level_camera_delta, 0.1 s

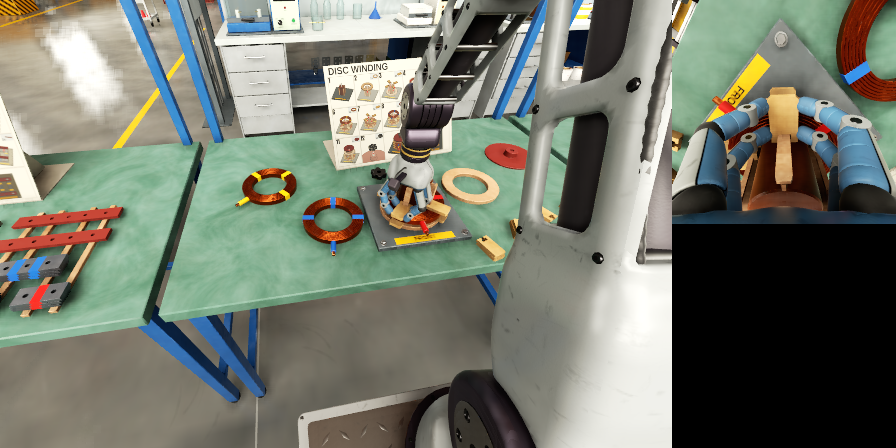R 161 459 494, 0 100 0, -81 0 58, 27, tips 18 -22 146, 18 21 146, -18 22 146, -18 -22 146. Base. Camera 1374, 0 72 69, 100 0 0

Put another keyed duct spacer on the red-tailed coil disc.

R500499500500500500501i500501500m500501500r500500500 B500500500
